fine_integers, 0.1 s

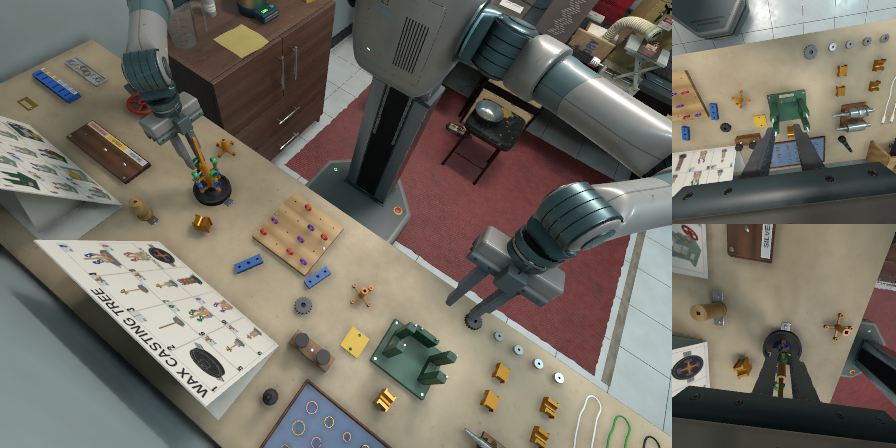R 624 -264 963, -1 14 -99, -100 0 2, 21. L 605 454 1120, 26 0 -96, 0 100 0, 35. Base. Camera 906 287 1696, -44 -18 -88, -58 81 12
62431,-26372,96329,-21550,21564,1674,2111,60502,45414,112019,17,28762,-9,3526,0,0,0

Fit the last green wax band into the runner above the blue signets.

62427,-26421,96294,-21556,21578,1654,3511,60531,45429,112013,16,28761,-14,4526,-1,-9,-3
